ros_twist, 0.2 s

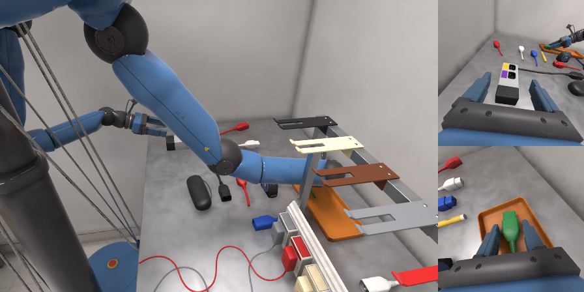R 539 -551 830, 67 37 -65, 49 -87 0, 48. L 420 35 900, 64 -70 -32, -73 -68 0, 82. Base. Camera -264 -654 1441, 71 43 -56, 53 -85 1

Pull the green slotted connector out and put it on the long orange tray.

right_twist: {linear: {x: 0.001, y: 0.001, z: 0.144}, angular: {x: 0.00, y: 0.00, z: 0.00}}
right_gripper: {position: 0.048}
left_twist: {linear: {x: 0.000, y: 0.000, z: 0.000}, angular: {x: 0.00, y: 0.00, z: 0.00}}
left_gripper: {position: 0.082}
cmd_vel: {linear: {x: 0.000, y: 0.000}, angular: {z: 0.00}}
